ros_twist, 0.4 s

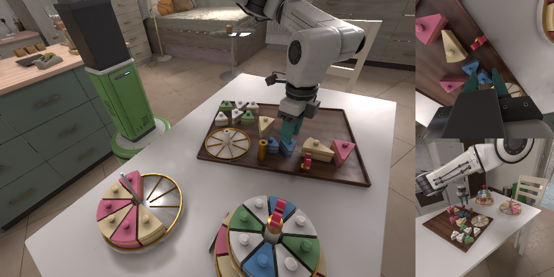R 804 -7 117, 0 -1 -100, -15 -99 1, 34. Base. Camera 894 -450 484, -50 56 -66, 80 60 -10

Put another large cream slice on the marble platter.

twist: {linear: {x: 0.132, y: 0.143, z: -0.032}, angular: {x: 0.02, y: 0.01, z: 0.08}}
gripper: {position: 0.034}
cmd_vel: {linear: {x: 0.000, y: 0.000}, angular: {z: 0.000}}
